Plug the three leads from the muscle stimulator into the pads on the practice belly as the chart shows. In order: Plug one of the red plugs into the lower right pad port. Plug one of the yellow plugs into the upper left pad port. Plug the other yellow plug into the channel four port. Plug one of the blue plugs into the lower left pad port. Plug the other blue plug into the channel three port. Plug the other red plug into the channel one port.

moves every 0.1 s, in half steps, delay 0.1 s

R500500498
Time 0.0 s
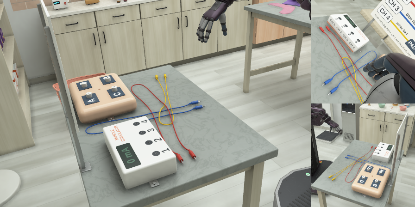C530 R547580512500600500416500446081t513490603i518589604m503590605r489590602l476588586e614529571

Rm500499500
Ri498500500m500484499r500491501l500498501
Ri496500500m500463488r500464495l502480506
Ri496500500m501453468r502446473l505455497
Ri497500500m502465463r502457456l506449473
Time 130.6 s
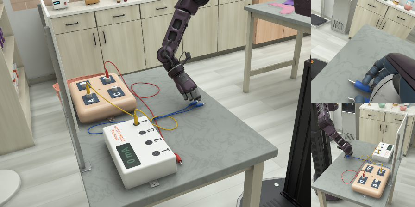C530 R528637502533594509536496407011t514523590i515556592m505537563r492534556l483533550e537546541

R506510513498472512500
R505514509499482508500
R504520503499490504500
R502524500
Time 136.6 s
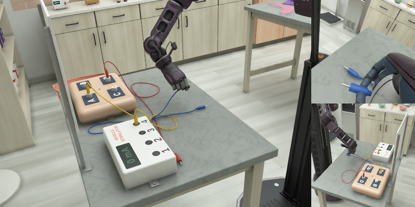C530 R515625504526596513541501409002t514528590i515547591m506538553r491535547l482535543e534538541

R458462507489526533500
R461464506491526531500
R461464506491526533500
R461466506491526531500
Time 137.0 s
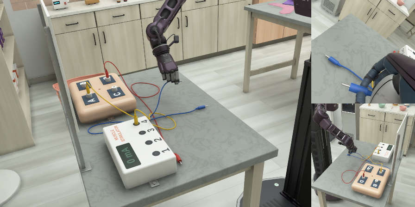C530 R506618506506600504524502403002t514528590i515547591m506538553r491535547l482535543e539532551

R458468507491526531500
R454472507495524532500
R450478506499524532500
R446484505503524533500
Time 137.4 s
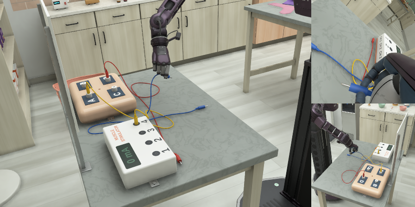C530 R496613507485599501507502400002t514528590i515547591m506538553r491535547l482535543e543529557

R446486505505526533500
R444486505505526533500t501508496r500501500
R444486505505524533500t502509495i502492496
R453488504505520529500t502511494i502490495
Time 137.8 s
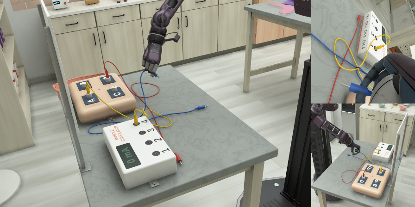C530 R484610509465593508489505401002t515528590i516547591m506538553r491536547l482535543e544527557

R463490502504516523500t502512494i502489494
R469492503503514519500e489490490
R472494499501514518500t501507497i500494497r500501499l500501500e493498495
R474494496501512516500e504518501
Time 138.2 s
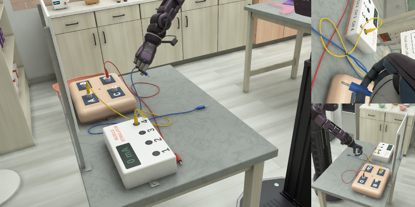C530 R477609510453587515478505403002t515528590i516547591m506538553r491536547l482535543e542525556

R472494495503512519500e515536509
R469492501503514519500e522552512
R467490503503516521500t501509496i501493496e525556510
R465490504505516521500t501510495i501491495e524562504
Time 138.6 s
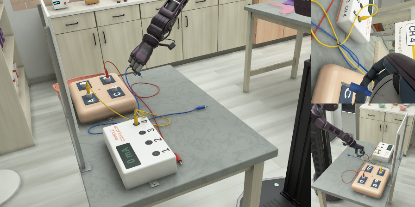C530 R471607510445581520469503405002t515528590i516547591m506538553r491537546l482536542e545534557

R463490502505516521500t502512494i502490494e523566498
R463494504505516521500t502513493i503489493e524572492
R457496505508520526500t502515492i503487492e522584479
R451498504509522530500e522596463
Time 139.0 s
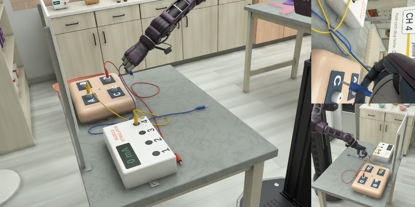C530 R463606512437572530459502409002t516528590i516547591m506538553r491537546l482536542e549547555

R454500498510520528500e527606448
R459496493510516524500e534620427
R466498496511516520500e545640388
R467494505511518518500e547642337
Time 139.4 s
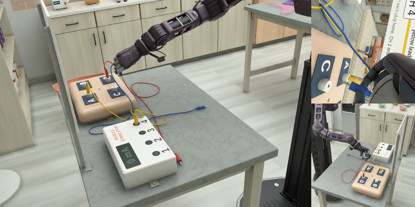C530 R454606512431559541448500414001t516528590i516547591m506538553r491537546l482536542e555570542

R473502514512518516500e536618293
R476504512510516516500e508568266
R484518499510512512500e489518285
R488514488509510510500e477486342
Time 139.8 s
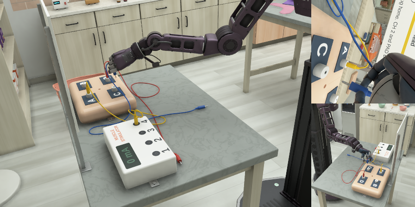C530 R449607516431551551440499420001t516528590i516547591m506538553r491537546l482536542e558585503

R490508486507506507500e479478405
hold
R497494495502502502500t501513492i502488493
Rt501509495i502492496
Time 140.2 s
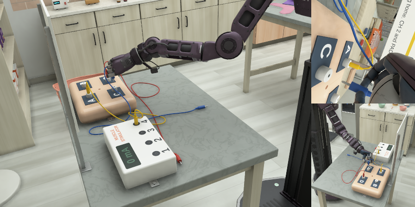C530 R448609514431548555438500422002t516528590i516547591m506538553r491537546l482536542e555583491

Rt501507497i501494498
hold
Ri499494497
R500496498
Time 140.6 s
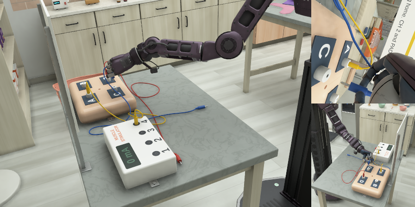C530 R448608514431547555438500422002t515528590i516547592m506538553r491537546l482536542e555582490

hold
R500496498
hold
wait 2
R502502498501500508500
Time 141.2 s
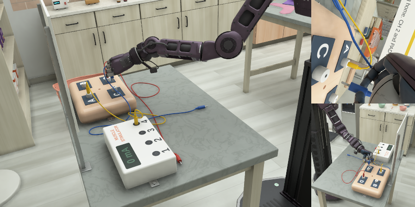C530 R448608514431547555438500422002t516528590i515547592m506538553r491537546l482536542e555582490

R504508501500500514500
R506516501500500522500
R506518501500500524500
R504522499499500518500t500508496i501493496
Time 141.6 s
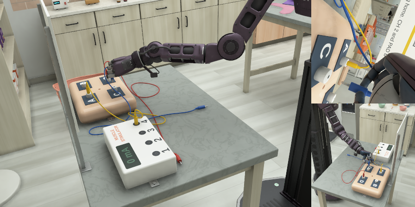C530 R448610514426538555438492422002t516528590i515547592m506538553r491537546l482536542e559585496

R504520501t500507496
R502518498
R502516498t500507497
R502510498
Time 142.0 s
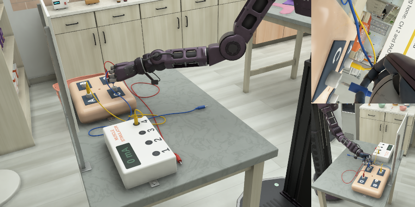C530 R448614514425536555438490422002t515528590i515547592m506538553r491537546l482536542e560586501

R502506500
R502506498t501508496
Rt502509496i502492495
Rt502511495i502490494
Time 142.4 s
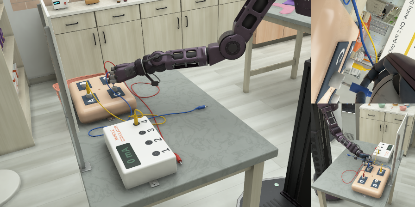C530 R448615514425536555438489422002t514528590i515547592m506538553r491537546l482536542e559586502

Rt502512494i502489493
Rt502513493i501487492
R500494500t502514492i501486491
R502484498
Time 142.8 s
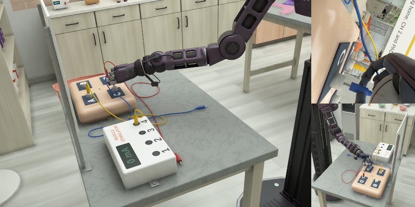C530 R448615514425536555438490422002t515528590i517547591m506538553r491537546l482536542e559586502

R502474498t502513494i501488493
R502470498t501509496i502491495
R502474498t500507497i501493497
Rt501507497
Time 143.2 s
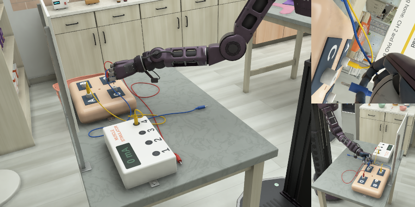C530 R448611514425536555438490422002t514528590i518547592m506538553r491537546l482536542e560586498

hold
hold
hold
hold
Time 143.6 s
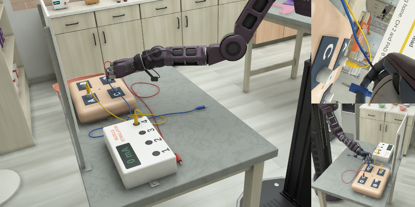C530 R448610514425536555438490422002t514528591i515547592m506538553r491537546l482536542e560586497

hold
R502500500
hold
hold
hold
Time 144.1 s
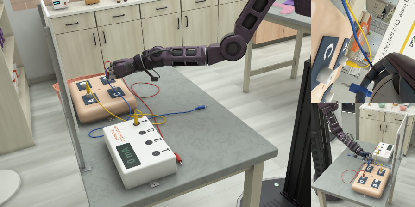C530 R448610514425536555438490422002t514528591i515547592m506538553r491537546l482536542e560586498

R502502498499500496500
R501506496497500491500
R499512496495500491500
R501516496497500493500
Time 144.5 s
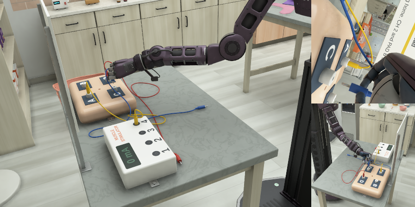C530 R448612514426540554438491422002t514528591i515547592m506538553r491537546l482536542e558585496

R502518498
R502516500
R502514500
R502508498
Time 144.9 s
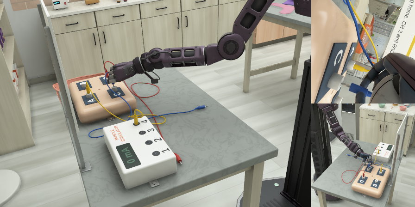C530 R448615514427541554438491422002t514528591i515547592m506538553r491537546l482536542e558585498

R502504498
Rt502509496i502492495
Rt502510495i502490494
Rt502512494i502489493
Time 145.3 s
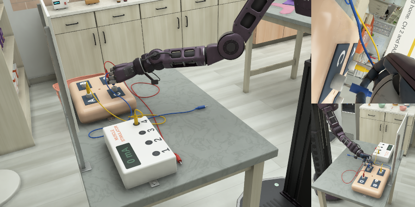C530 R448616514427541554438491422002t514528590i517547592m506538553r491537546l482536542e558585498

R502502498t502513494i501488493
Rt503515492i501486491
R502502498498500502500t504520488i503482487
R504506501495500503500
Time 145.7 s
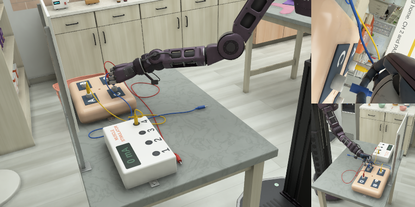C530 R448616514427541554438491422001t513528590i516547591m506538553r491537546l482536542e558585498

R504508501
R504512501
R502514498500500502500
R502512500
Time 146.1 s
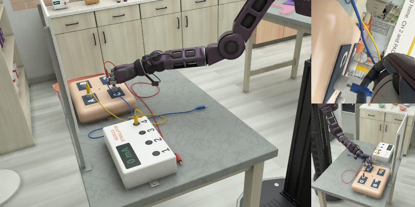C530 R448617514426541554438488423001t513529590i516547591m506538553r491537546l482536542e558585501

R504512499
hold
hold
R502512500500498498500
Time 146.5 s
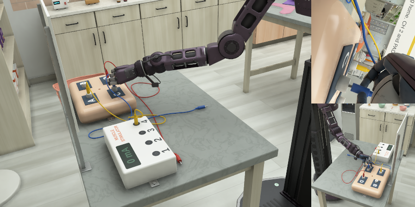C530 R448617514426540554438488423001t512529590i515547591m506538553r491537546l482536542e558585502

R502516500
R502520500
R504522499
R504522501
